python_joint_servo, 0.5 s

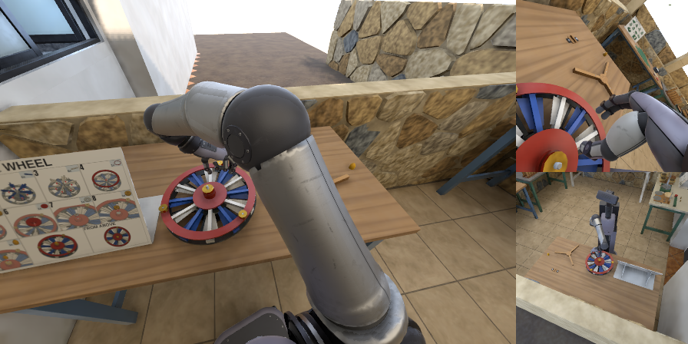R joints 142 -8 22 75 -34 -93 137, 502 -91 175, 0 1 -100, -30 -95 -1, 47, tips 12 9 104, 20 68 105, 5 69 106, -8 34 54. Torso joints 687. Base. Head -26 46. Camera 124 -35 541, 63 -30 -72, -43 -90 0
arm.servo_j([2.476, -0.135, 0.379, 1.305, -0.598, -1.628, 2.388])
arm.gripper.move(0.047)
arm.move_thumb(0.012, 0.009, 0.104)
arm.move_index(0.020, 0.068, 0.105)
arm.move_middle(0.005, 0.069, 0.106)
arm.move_ring(-0.008, 0.034, 0.054)
torso.move(0.687)
base.move(0.000, 0.000, 0.000)
head.move(-0.448, 0.798)

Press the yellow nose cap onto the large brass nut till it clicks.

arm.servo_j([2.724, 0.136, 0.212, 1.691, -0.798, -1.436, 2.238])
arm.gripper.move(0.046)
arm.move_middle(0.005, 0.069, 0.105)
arm.move_ring(-0.008, 0.034, 0.055)
head.move(-0.447, 0.798)
